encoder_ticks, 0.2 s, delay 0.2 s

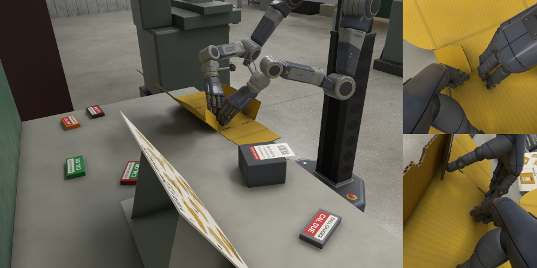R joints 4 45 -35 56 53 -67 -69, 587 11 815, 22 0 -98, 9 100 2, 95, tips 13 -10 123, 20 102 125, 4 98 125, -12 102 122, -28 99 105. L joints 12 20 -21 89 13 -67 23, 556 107 828, 3 -34 -94, -100 -9 0, 96, tips 15 12 123, 21 -106 124, 4 -106 125, -13 -107 122, -28 -105 102. Torso joints 573. Base. Camera 1119 1177 1380, -33 -82 -46, -91 40 -6
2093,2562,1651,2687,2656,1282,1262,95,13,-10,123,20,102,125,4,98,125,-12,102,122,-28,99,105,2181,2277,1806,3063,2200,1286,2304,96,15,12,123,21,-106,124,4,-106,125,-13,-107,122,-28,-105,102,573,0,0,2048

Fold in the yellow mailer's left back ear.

2090,2555,1654,2659,2668,1296,1234,81,15,-4,125,21,99,126,4,100,125,-12,102,122,-28,101,104,2181,2280,1806,3059,2201,1287,2305,96,16,13,123,22,-109,122,4,-106,125,-13,-106,122,-28,-105,102,573,0,0,2048
